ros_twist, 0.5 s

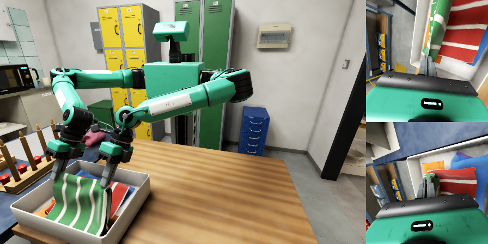R 744 -205 127, 49 -21 -85, -87 -1 -50, 3. L 743 -4 148, 50 -19 -84, -86 -2 -51, 2. Base. Camera 1081 338 516, -89 -25 -38, -27 96 0

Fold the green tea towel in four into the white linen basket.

right_twist: {linear: {x: -0.025, y: 0.000, z: -0.014}, angular: {x: -0.01, y: -0.01, z: 0.00}}
right_gripper: {position: 0.000}
left_twist: {linear: {x: -0.026, y: 0.000, z: -0.014}, angular: {x: 0.00, y: -0.02, z: 0.00}}
left_gripper: {position: 0.000}
cmd_vel: {linear: {x: 0.000, y: 0.000}, angular: {z: 0.000}}
